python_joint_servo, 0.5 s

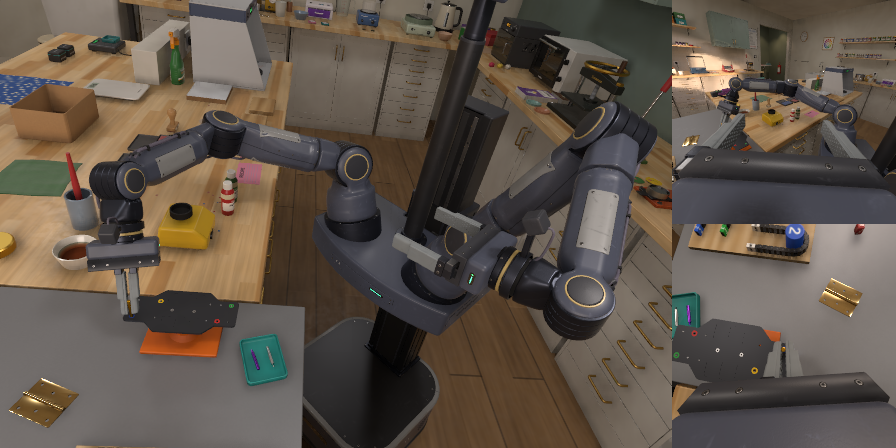R joints 21 68 67 52 -58 72 -40, 686 -122 88, 23 45 -87, 89 -46 0, 5. L joints 61 4 34 101 58 104 64, 359 215 341, 7 -100 -7, -100 -6 -3, 110. Torso joints 496. Camera 849 453 702, -62 -52 -59, -71 69 14
right.servo_j([0.371, 1.179, 1.167, 0.907, -1.005, 1.257, -0.697])
right.gripper.move(0.005)
left.servo_j([1.065, 0.075, 0.593, 1.765, 1.009, 1.806, 1.112])
left.gripper.move(0.110)
torso.move(0.496)

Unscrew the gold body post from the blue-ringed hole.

right.servo_j([0.199, 1.295, 1.188, 0.467, -0.946, 1.592, -1.299])
right.gripper.move(0.015)
